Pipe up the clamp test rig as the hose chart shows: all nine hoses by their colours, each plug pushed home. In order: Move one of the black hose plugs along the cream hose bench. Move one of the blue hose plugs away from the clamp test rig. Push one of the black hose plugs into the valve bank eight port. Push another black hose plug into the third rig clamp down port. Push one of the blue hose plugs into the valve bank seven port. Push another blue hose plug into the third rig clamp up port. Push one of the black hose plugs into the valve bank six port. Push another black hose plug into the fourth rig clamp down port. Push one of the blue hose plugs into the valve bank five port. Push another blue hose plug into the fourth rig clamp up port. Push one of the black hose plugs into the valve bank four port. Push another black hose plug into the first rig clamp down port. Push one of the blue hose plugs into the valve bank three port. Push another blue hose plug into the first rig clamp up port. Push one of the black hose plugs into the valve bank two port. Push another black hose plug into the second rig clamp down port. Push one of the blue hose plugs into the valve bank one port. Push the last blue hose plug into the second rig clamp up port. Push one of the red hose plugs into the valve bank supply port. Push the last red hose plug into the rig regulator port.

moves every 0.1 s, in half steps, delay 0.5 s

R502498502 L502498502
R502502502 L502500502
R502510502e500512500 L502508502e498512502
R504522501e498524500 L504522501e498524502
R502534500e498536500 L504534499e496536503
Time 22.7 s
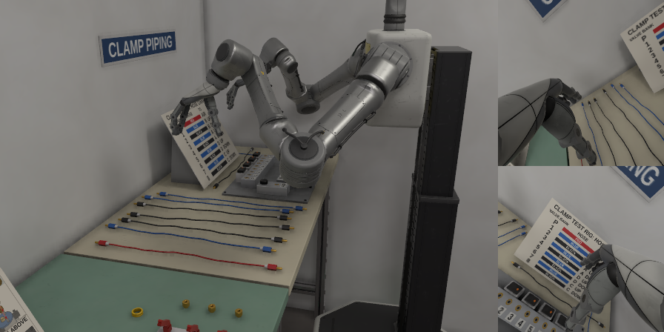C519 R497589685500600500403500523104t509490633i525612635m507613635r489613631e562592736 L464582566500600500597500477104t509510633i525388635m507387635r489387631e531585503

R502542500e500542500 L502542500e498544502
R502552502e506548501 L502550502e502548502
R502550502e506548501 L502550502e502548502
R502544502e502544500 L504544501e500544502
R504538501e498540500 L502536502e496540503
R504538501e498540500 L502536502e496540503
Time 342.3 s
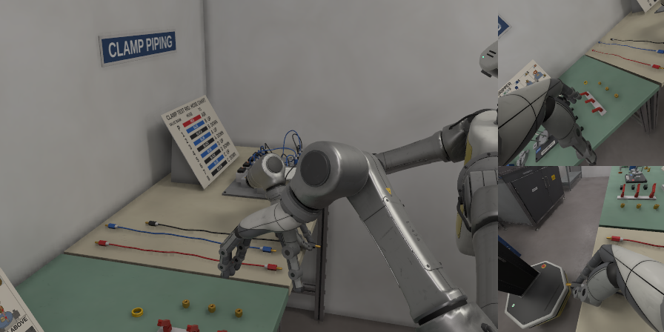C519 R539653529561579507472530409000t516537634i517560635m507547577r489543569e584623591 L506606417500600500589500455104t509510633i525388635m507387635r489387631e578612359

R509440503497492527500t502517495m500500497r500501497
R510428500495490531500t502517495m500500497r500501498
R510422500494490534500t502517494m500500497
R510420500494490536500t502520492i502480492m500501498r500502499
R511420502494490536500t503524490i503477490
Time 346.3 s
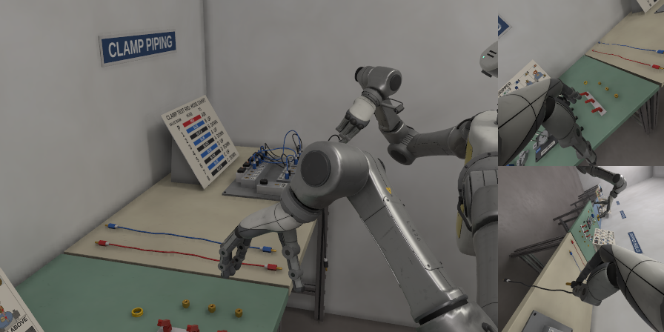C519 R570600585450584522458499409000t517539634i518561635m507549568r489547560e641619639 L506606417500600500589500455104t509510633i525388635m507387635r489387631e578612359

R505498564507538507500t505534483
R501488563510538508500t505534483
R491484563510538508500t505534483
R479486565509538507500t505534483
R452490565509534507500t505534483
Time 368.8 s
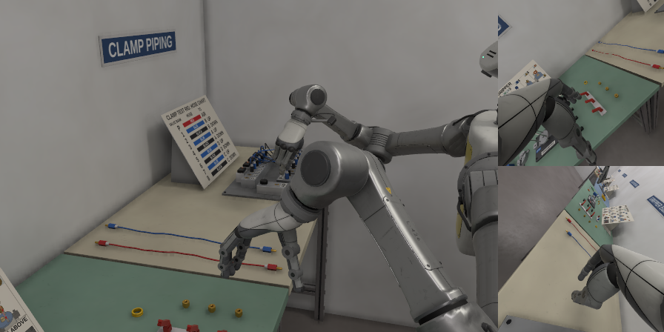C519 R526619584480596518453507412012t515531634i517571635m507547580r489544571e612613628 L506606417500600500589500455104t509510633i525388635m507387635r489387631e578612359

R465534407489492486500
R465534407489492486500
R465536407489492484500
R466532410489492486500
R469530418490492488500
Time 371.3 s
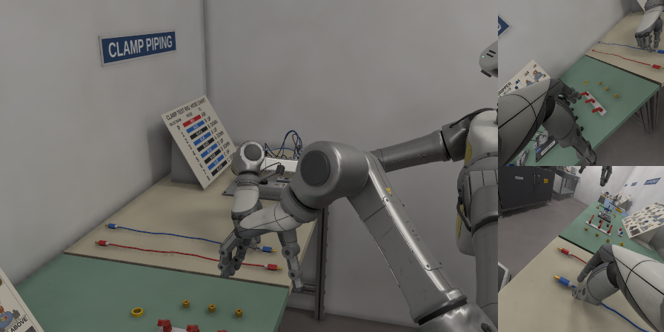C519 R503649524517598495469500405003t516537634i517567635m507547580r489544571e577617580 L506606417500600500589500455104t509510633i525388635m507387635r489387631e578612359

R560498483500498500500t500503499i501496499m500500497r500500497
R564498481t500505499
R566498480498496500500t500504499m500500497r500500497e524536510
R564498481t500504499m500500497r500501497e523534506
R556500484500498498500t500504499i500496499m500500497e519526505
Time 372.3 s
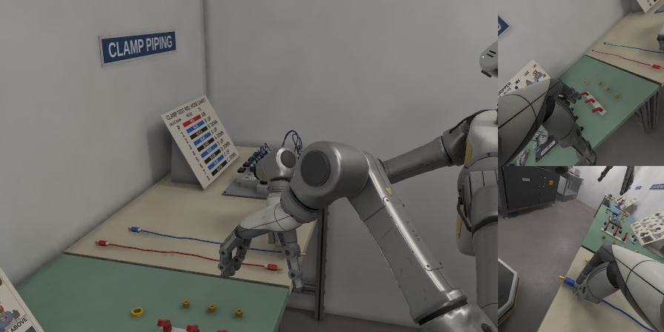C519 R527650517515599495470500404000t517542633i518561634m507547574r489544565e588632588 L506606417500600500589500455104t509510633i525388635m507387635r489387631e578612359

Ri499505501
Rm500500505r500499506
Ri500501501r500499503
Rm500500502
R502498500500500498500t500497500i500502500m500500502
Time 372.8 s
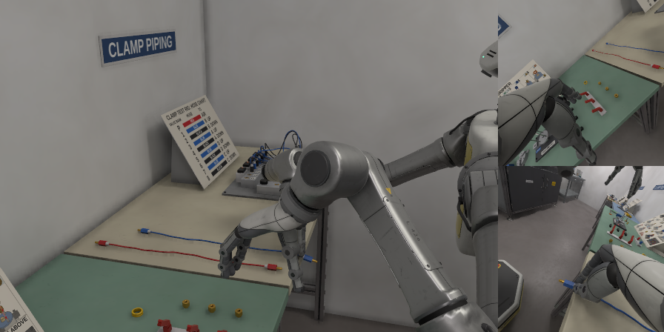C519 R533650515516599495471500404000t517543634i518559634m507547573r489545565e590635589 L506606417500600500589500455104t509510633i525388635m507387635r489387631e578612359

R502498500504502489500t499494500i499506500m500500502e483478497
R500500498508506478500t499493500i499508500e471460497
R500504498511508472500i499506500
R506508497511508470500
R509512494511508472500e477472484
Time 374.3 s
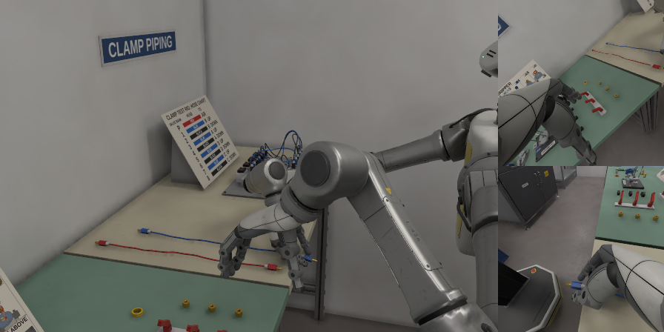C519 R535654514556583507467530410012t515531634i516570635m507547580r489543571e580620584 L506606417500600500589500455104t509510633i525388635m507387635r489387631e578612359

Rt500502500i500499500
Rt501505500i501495500
R502500502500500498500i500496500
Rt500504500i500495500
Rt500503500i500495500
Rt501503500
Rt501504500i501495500
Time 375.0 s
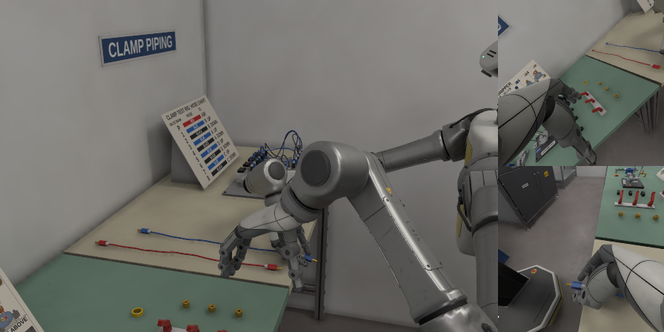C519 R535654514556583507467530411009t516533634i517569635m507547580r489543571e580620584 L506606417500600500589500455104t509510633i525388635m507387635r489387631e578612359

Rt501512496i502487495m500500499r500500499
Rt503525489i505474488m500500496r500500497
Rt504536482i507466480
Rt504535483i507467482m500500497r500500497
Rt503529488i505473487m500500497r500500497
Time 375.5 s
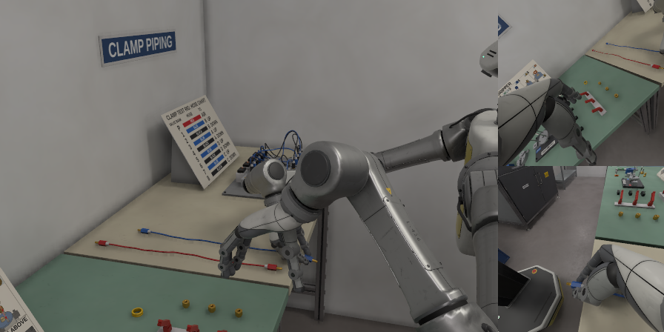C519 R535654514556582507467530410002t516537634i517563636m507547580r489543571e580620584 L506606417500600500589500455104t509510633i525388635m507387635r489387631e578612359

R502494500500500502500t502525490i504476489m500500497r500500497
R504476499500496510500t502525490m500500497r500500497
R506454501497494519500t502518493i502483493m500500497r500501497
R508434501496490525500t502516495i500485494m500500497r500501497
R509424503495488529500t502516495m500500497r500501497
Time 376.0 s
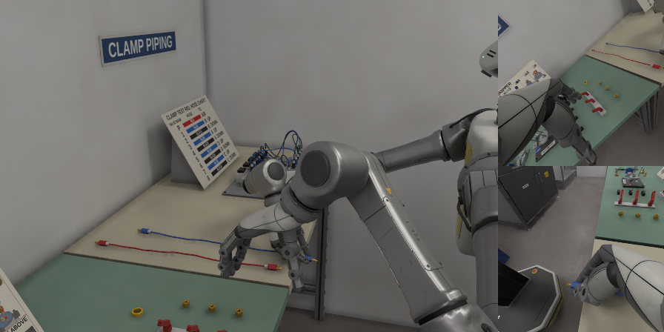C519 R535654514557582507467530410000t517538634i518561635m507548575r489543567e580620584 L506606417500600500589500455104t509510633i525388635m507387635r489387631e578612359

R510418500496488533500t502520493i502481492m500500497r500501498
R510416500494488536500t503520493i503483493m500501497
R508416501494486534500t503521492i504481492r500502499
R509416503494486534500t503525490i504478490
R511416502496486533500t502517494i501485494
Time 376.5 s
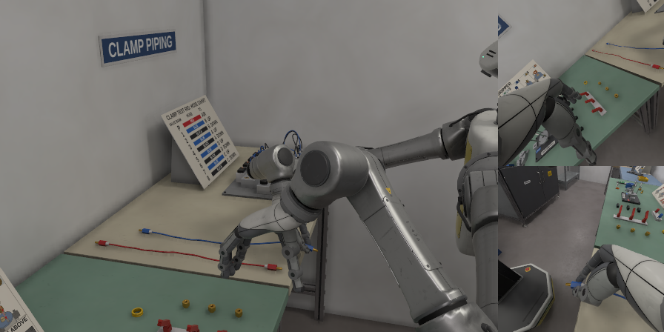C519 R535642514540591508469522408001t516537634i518561635m507548570r489544562e580615589 L506606417500600500589500455104t509510633i525388635m507387635r489387631e578612359

R511414502496486535500t503518494i500483493
R513410504496486535500t502516495i500484494e498464514
R517404507496488535500t503517494e498460513
R522398510498488533500t503519493i502482493
R526392512499488531500t503517494i503484494
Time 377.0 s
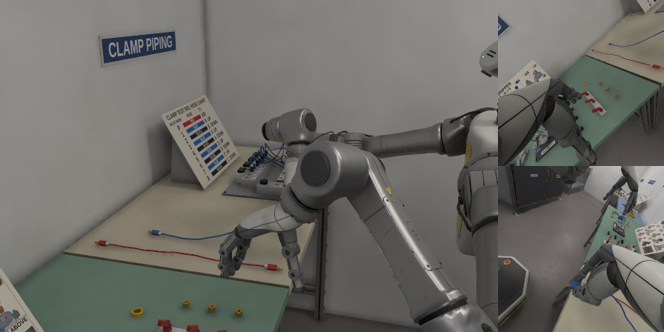C519 R536621514508599507475509404001t517538634i520561635m507549567r489546560e580605597 L506606417500600500589500455104t509510633i525388635m507387635r489387631e578612359

R529390515501490526500
R531392517500492524500
R533392517502492522500
R532392519502492522500t503520493i502480492e503438508
R532392519502492522500t504519493i502481492
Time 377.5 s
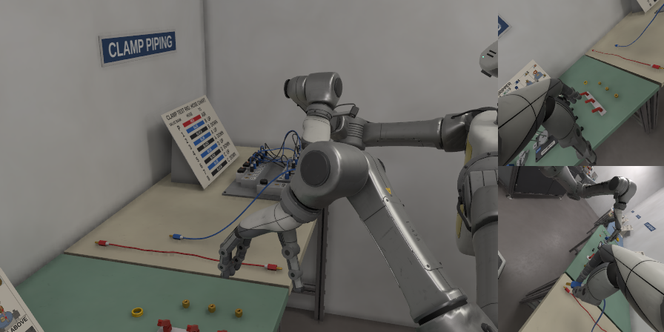C519 R539595515476597504485500401001t517538634i518562636m507549567r489546560e580593602 L506606417500600500589500455104t509510633i525388635m507387635r489387631e578612359

R532394519502492522500t504520493i503480492
R534394520502492522500t503519493i503482492
R535400524502494524500t503516495i502484494
R538434544501500520500
R542478566501506516500e537504546
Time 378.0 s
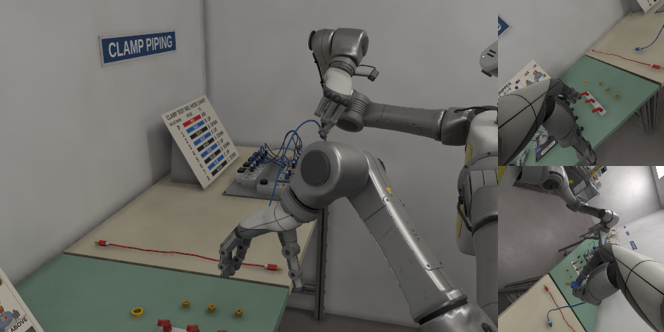C519 R545566520456590502493499400001t517538634i517562635m507549567r489546560e581575605 L506606417500600500589500455104t509510633i525388635m507387635r489387631e578612359

R533530575501510508500t503518493i503482493
R525568573500514500500t504522492i504478491
R520586568499516496500t505525489i505475488
R520588566499516494500t505528487i506472486
R522586567499516494500t505532485i506469484
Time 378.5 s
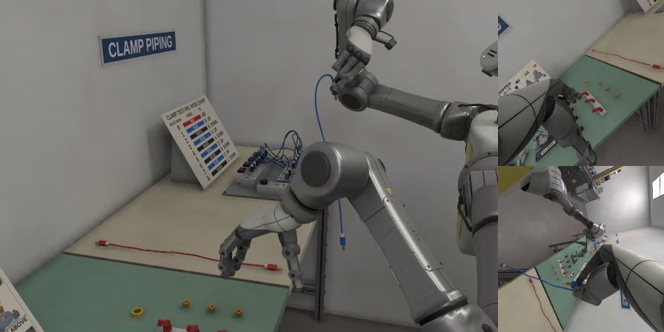C519 R554546529439580502495499400001t517538634i517562635m507549567r489546560e588564612 L506607417500600500589500455104t509510633i525388635m507387635r489387631e578612359

R522586567499516494500t506535483i507466481e563580546
R522586567499516494500t505534483e568580541
R520588568501516494500t506534483e573578536
R520588566501516496500t506534483
R522586565499516496500t506534483
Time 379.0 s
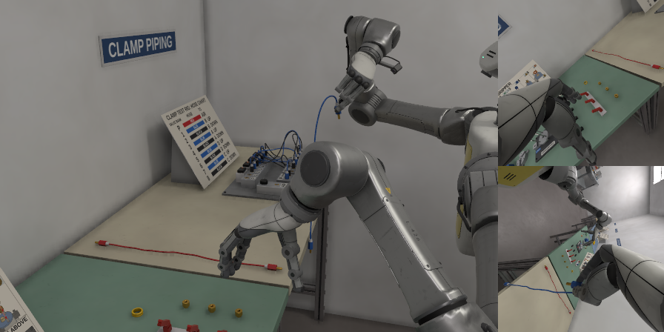C519 R559567548441581510482498402000t517539634i517561635m507549567r489546560e602582628 L506606417500600500589500455104t509510633i525388635m507387635r489387631e578612359

R522586567499516494500t506534483
R520586568499518494500t506534483
R520586568499518496500t505531485i506468483
R520582570501518496500t505532484i506467482
R521572575502522498500t505526489i505474487
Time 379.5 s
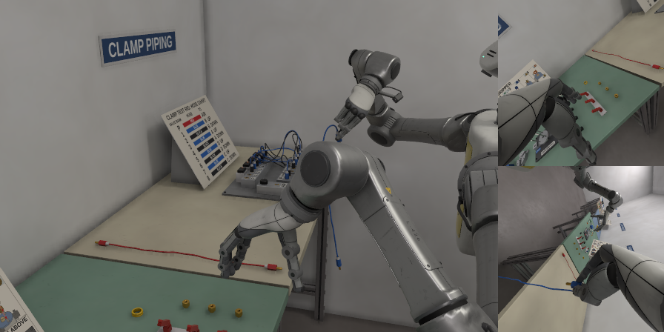C519 R564590566447583517468499405000t517539633i518562635m507549567r489546560e624603638 L506606417500600500589500455104t509510633i525388635m507387635r489387631e578612359

R518558582504528501500t504519493i503480492m500500499r500501499
R516536582507534503500t504522491i504477490
R514516579507538505500t504526489i505473487m499500500e563504501
R509498576507538507500t505530487i506470485m500500501r500499500
R504490572508538509500t505533484i507467482
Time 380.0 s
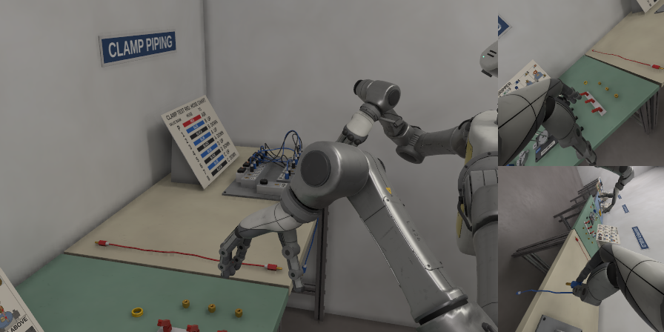C519 R569613585453585525452499412000t517539633i518562635m507549567r489546560e652619641 L506606417500600500589500455104t509510633i525388635m507387635r489387631e578612359

R492486572510538508500t506534483i507465480
R478486573510536508500t506534483i507465481
R452488571509532507500t506534483i507466481
R426494566507528505500t506534483
R406500553505520505500t506534483
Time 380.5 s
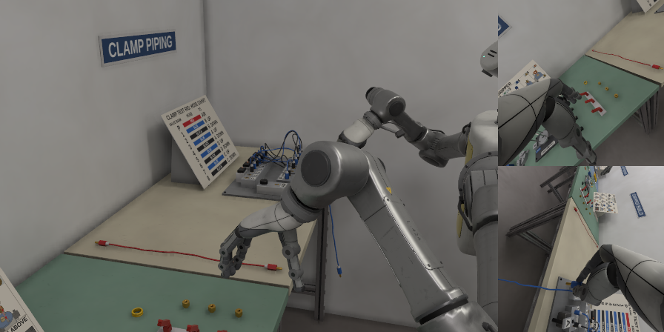C519 R572617607461581543427500432000t517539633i517562635m507549567r489547560e669620641 L506606417500600500589500455104t509510633i525388635m507387635r489387631e578612359

R398504542505512505500t506534483
R394504535505508503500t506534483
R392502533505508503500t506534483
R392502533505508505500t506534483
R392504535505508505500t506534483e415494480
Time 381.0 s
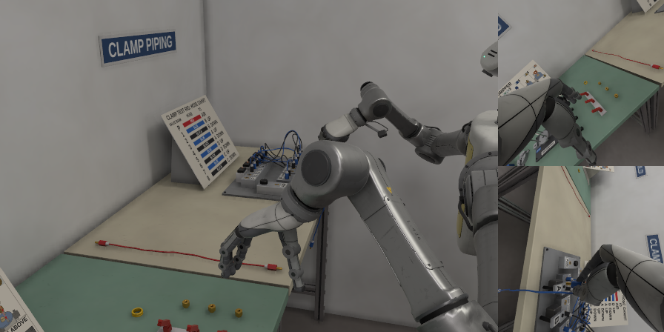C519 R558616625471577557411501454000t517539633i517562635m507549568r489546560e659619641 L506606417500600500589500455104t509510633i525388635m507387635r489387631e578612359

R392504533505508503500t506534483e417490478
R392504533503506504500t506534483e414488472
R392508533503506506500t506534483e415488468
R398514532505506505500t506534483
R417530525505506503500t506534484
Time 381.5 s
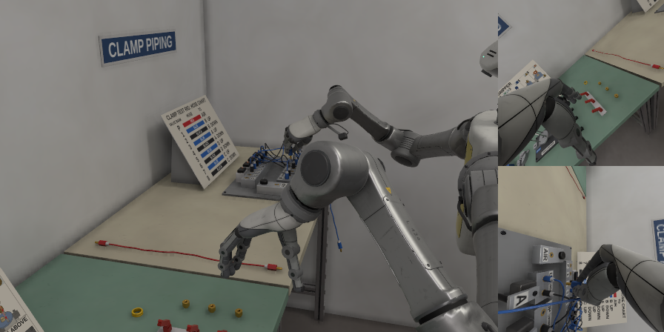C519 R530618636475574562408501462000t517539633i517562635m507549568r489546560e637619637 L506606417500600500589500455104t509510633i525388635m507387635r489387631e578612359

R440548515503504504500t506534484
R468550505t506534483
R490544500t506534483
R500526498t505531485i506468483
R502510498t504523491i504475489m500500499r500501500
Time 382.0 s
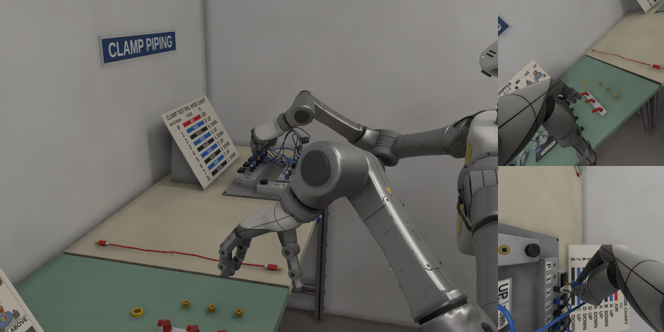C519 R504624645479573566405501468000t517539633i517562635m507549568r489546560e617616630 L506606417500600500589500455104t509510633i525388635m507387635r489387631e578612359

Rt503515495i502483494
hold
R500498500i502483493
Rm500500501
R502498502
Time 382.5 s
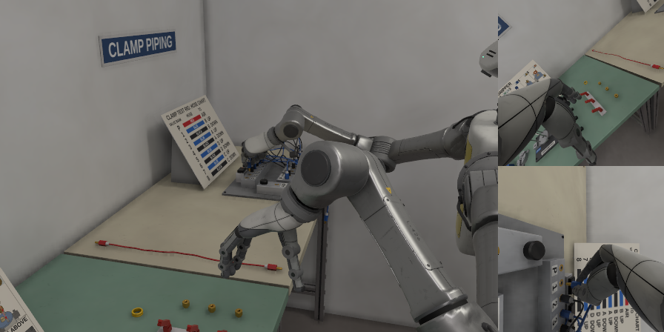C519 R500633646478572566405500469000t517539633i518562635m507549567r489547559e615620627 L506606417500600500589500455104t509510633i525388635m507387635r489387631e578612359

hold
hold
hold
hold
R504506501502510512500
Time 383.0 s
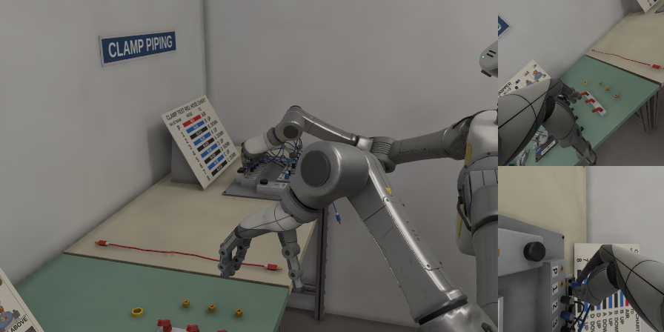C519 R499634646478572566405500469001t517538634i518561635m507549567r489547559e615621627 L506606417500600500589500455104t509510633i525388635m507387635r489387631e578612359

R507512503504518522500
R506514501503514516500t504518494i502482493r500499501
R504512499501506506500t505522492i503479491
R502512500500502502500t505521493i504480492
R502512502t504516495i503484494
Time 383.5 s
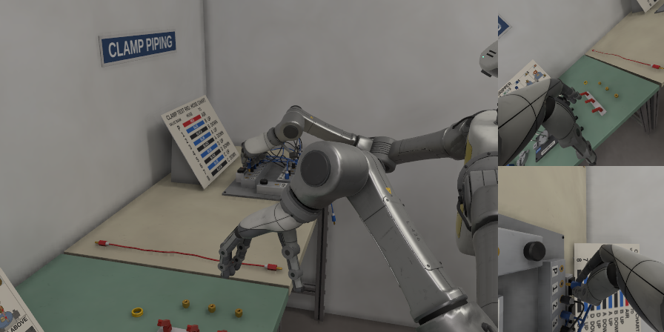C519 R499634646478571566405499469001t517538634i518561635m507549567r489547559e615621627 L506606417500600500589500455104t509510633i525388635m507387635r489387631e578612359

Rt504516494
R504504501t505519493i500479490
Rt505523491i503476489
Rt506526489i503472487
Rt506530486i502469484
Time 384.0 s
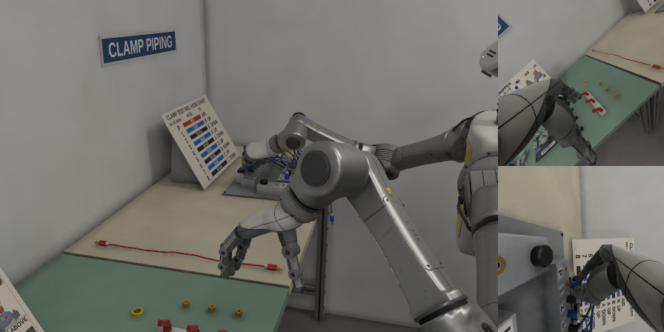C519 R499637646477568569403490477000t517539634i521562636m507549568r489546560e618627625 L506606417500600500589500455104t509510633i525388635m507387635r489387631e578612359

Rt507534484i506468483
Rt507535482i507467481
R502504502i507466481
R502508502
R502516502
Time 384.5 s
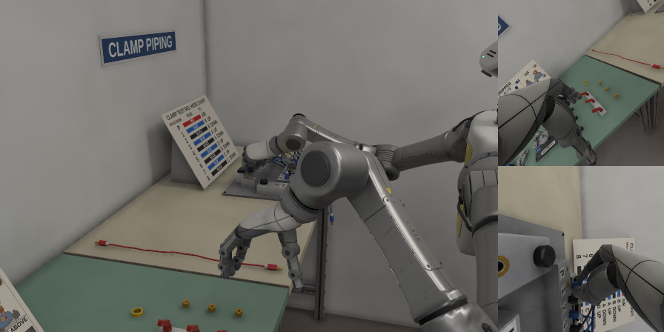C519 R500638646477568569403490478000t517539634i517561635m507549568r489546560e618627625 L506606417500600500589500455104t509510633i525388635m507387635r489387631e578612359

R501520504
R501522504
R501524506
R501524506
hold
